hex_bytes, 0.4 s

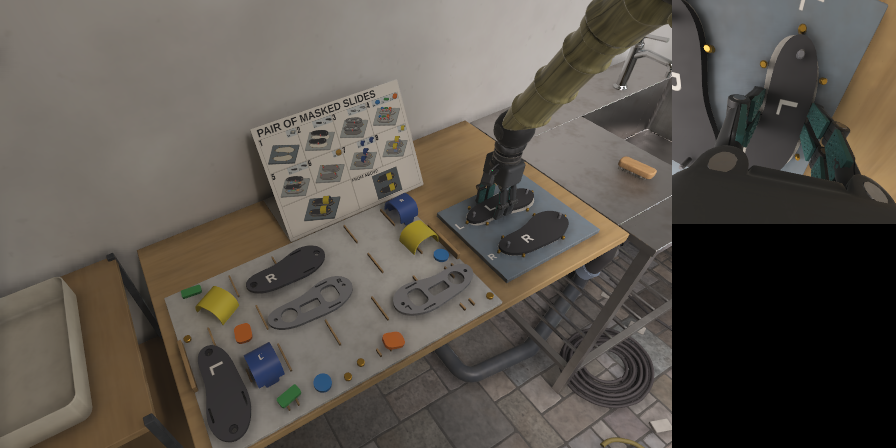R 358 815 849, -1 100 1, -45 -1 89, 58. Base. Camera 853, -5 71 70, 100 7 0

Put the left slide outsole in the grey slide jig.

7FB8068018008008004A9800800800
